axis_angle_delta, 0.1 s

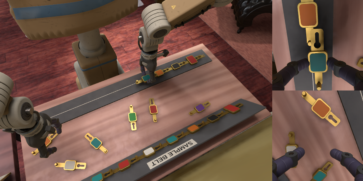R 386 -253 86, 0 0 -100, -88 48 0, 43, tips 0 -30 146, 0 29 147. L 265 162 43, 0 0 -100, 100 0 0, 27, tips 0 23 145, 0 -21 145. Base. Camera 624 -75 644, -45 23 -86, 44 90 1

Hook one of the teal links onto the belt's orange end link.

right position: 0.0 0.0 0.0; gripper: 4.3; thumb: 0.0 0.0 0.0; index: 0.0 0.0 0.0
left position: -1.2 0.0 -0.2; gripper: 1.2; thumb: 0.0 -2.2 -0.9; index: 0.0 3.2 -1.5
base: 0.0 0.0 0.0
